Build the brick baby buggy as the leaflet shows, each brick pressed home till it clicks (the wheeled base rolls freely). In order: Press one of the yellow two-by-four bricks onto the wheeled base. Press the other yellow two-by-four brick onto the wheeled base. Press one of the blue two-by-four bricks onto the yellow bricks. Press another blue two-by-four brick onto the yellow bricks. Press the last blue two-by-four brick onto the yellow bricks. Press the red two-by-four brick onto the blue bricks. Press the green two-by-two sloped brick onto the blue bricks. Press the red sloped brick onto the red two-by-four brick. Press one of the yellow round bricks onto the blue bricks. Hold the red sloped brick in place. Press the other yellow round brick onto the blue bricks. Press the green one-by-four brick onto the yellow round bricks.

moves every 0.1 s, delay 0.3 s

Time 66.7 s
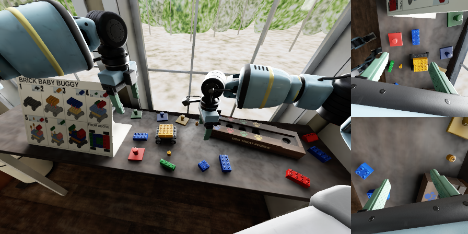C542 R534605343499600500490500600081e600542310 L461571342500600500538500592082e420521277

R563501489500496500500 L499528504500528500500
R563502489500496499500 L500529504500528500500
R564502489499496499500 L500528504500529500500
R564502489499496500500 L499528504500529500500
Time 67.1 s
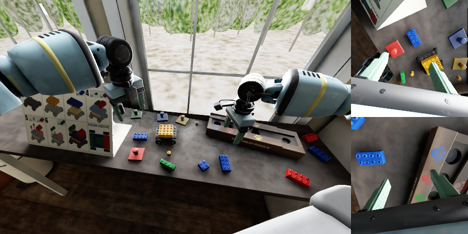C542 R562605339499600500484500599081e623543296 L461583344500600500573500568082e419528279

R564501489500496500500 L499529505500529500500e503515503
R563501489500496500500 L499530504500528500500e504516504
R564501489500496499500 L500531504500526500500e504518503
R563501489500496499500 L500530504500517500500e505515502
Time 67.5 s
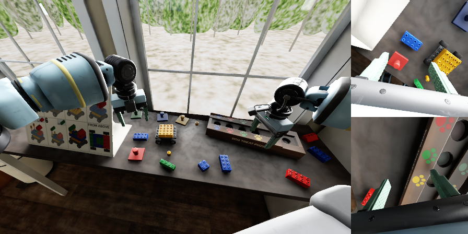C542 R589606335499600500478500597081e638545278 L461596345500600500595500531082e419536280

R563501490500496500500 L500525504500508500500
R564502489500496500500 L500514502
R564502489499497499500e505504477
R562503489500497499500e503505482
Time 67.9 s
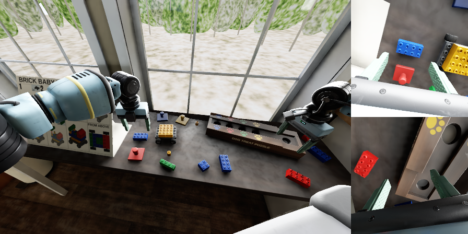C542 R617606331500600500472500596081e646547261 L461609347500600500600500500082e421543281

R557505490e502504486
R543508493500499500500e500501493
R526510496e499500498
R512508498e500501499
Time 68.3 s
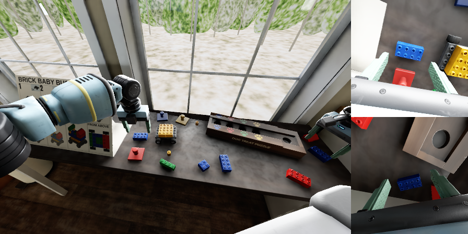C542 R644607327500600500467500595081e649547251 L461610347500600500600500499082e422545281

hold
hold
hold
L499507502
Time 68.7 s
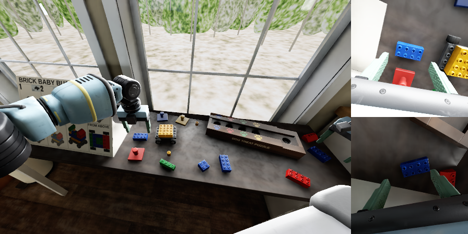C542 R654611326499600500467500594081e649548249 L461611347500600500600500499082e422545281

L499515503
L499522503501501499500
L499524502
L499520501
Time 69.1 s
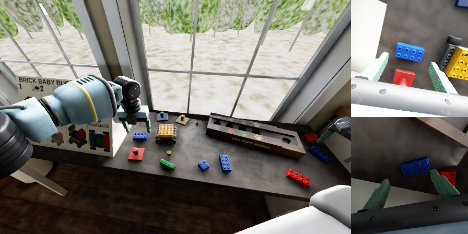C542 R654610326500600500467500594081e649548249 L460613348500600500600500499082e422546281

L500513501500500500460
L501507501500500500460
L501503500500500500460
L500502499500500500490
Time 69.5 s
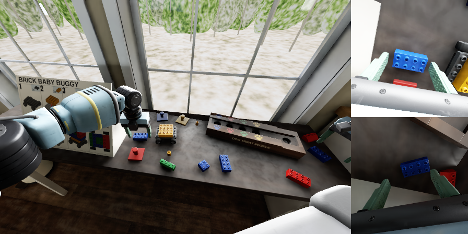C542 R654610326500600500467500594081e649548249 L460621349501600501600499498080e423551281

L500502499500500500490
L500502500500500500490
hold
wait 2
L500491500
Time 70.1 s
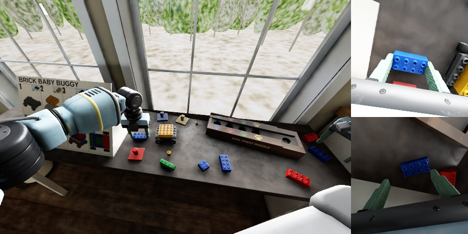C542 R654610326500600500467500594081e649548249 L460622349501600501600499498063e424552282

L501480500500502500500e498486500
L504476500500510500500
L508479500500519500500
L510485500500525500500
L510487501500527501500
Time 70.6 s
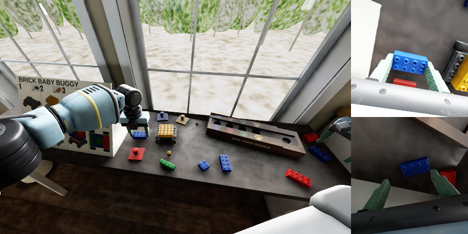C542 R654611326500600500467500594081e649548249 L460618349501600501600499497063e423550281

L510490501500528501500
L510491501500528500500
L511492501500529500500e509494502
L512491501500529500500
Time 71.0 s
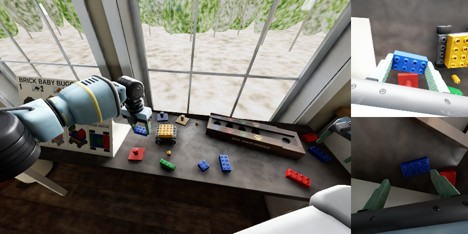C542 R654611326500600500467500594081e649548249 L464611349501600501593500464063e425547282

L512491501500528500500
L512492501500528501500
L512493501500528501500
L513493501500529500500
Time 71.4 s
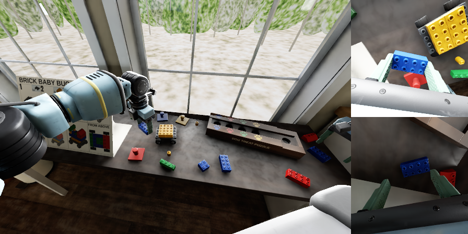C542 R654611326500600500467500594081e649548249 L469608350501600501569500428063e429545283

L512493501500529500500
L513494501500528500500e512495501
L514498501500520500500
L514502501500512500500
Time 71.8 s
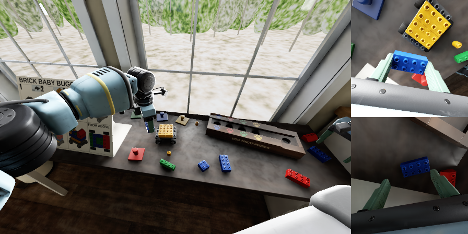C542 R654611326500600500467500594081e649548249 L474604350500600501533500406063e434544284

L508504501500505500500
hold
L500500500
hold
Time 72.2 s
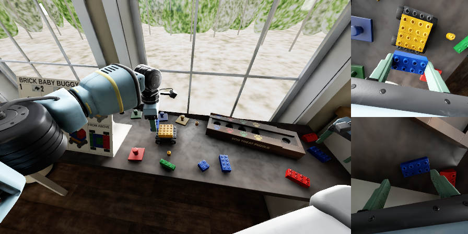C542 R654611326500600500467500594081e649548249 L480603350500600500503500400063e439544285

L500500500500501500500
L503504501
L506508502500501500500
L506510502501501501500
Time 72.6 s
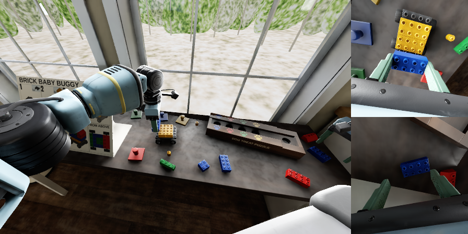C542 R654611326500600500467500594081e649548249 L481604351501600500502500400063e440544285

L504509502
hold
L500502500
hold
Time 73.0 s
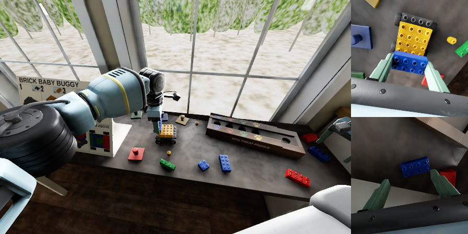C542 R654611326500600500467500594081e649548249 L483606351500600501500501400063e443546285

hold
L500500500499500499500
L500501500
L501503500
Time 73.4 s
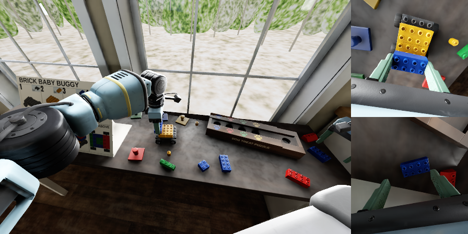C542 R654611326500600500467500594081e649548249 L483608351500600501500501400063e443546285

L501504501
L500505501
L500507500
L500510500
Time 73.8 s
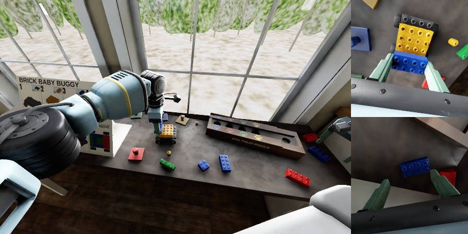C542 R654611326500600500467500594081e649548249 L483608351501600500500500400063e444547285

L499514500
L499512500
hold
L500512500
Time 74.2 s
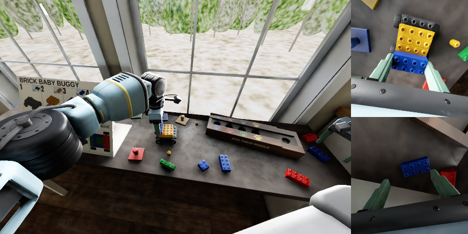C542 R654611326500600500467500594081e649548249 L483610352501600501500501400063e444548285

hold
hold
hold
R496506505500499500500 L499507500
